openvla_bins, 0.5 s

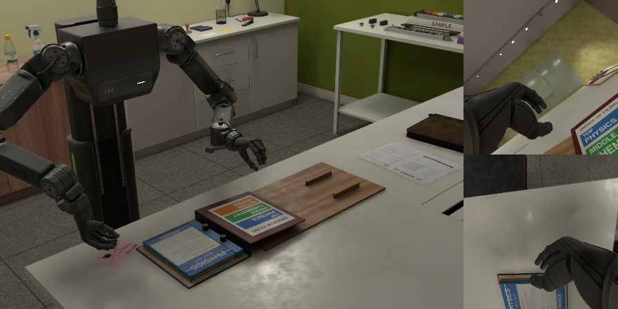R -303 219 1518, 93 37 2, -34 84 43, 18, tips 12 24 105, 18 54 105, 4 55 105, -11 55 102, -23 57 92. L 81 31 1808, 48 82 -30, -43 53 73, 24, tips 12 -21 104, 19 -58 106, 5 -57 105, -8 -34 55, -17 -33 49. Base. Camera 920, -3 -91 -41

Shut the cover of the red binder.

127 129 128 128 128 128 57 128 128 128 128 128 128 128 128 128 128 128 128 128 128 128 127 128 127 128 128 128 76 128 128 128 128 128 128 128 128 128 128 128 128 128 128 128 51 64 130
